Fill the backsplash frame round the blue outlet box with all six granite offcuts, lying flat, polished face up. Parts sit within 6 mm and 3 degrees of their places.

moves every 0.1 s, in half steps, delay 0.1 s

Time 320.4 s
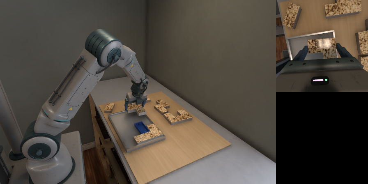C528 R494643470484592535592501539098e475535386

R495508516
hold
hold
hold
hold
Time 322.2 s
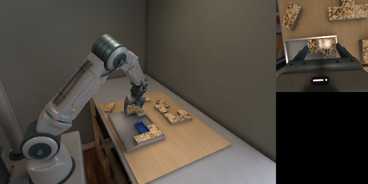C528 R493648472483592536591500542098e477538387

R500508500
R502510501
R502508501
R502508501
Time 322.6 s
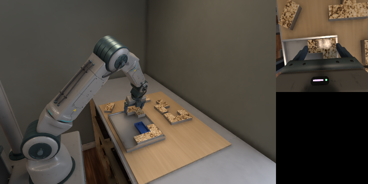C528 R493650472483592536591500542098e478539388

R500506500
hold
hold
hold
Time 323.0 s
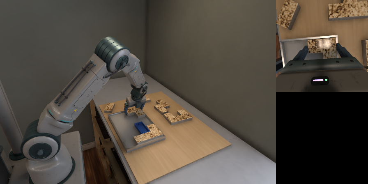C528 R493651472483592536591500542098e479540389

hold
R500500500500500500510
R500500500500500500508
hold
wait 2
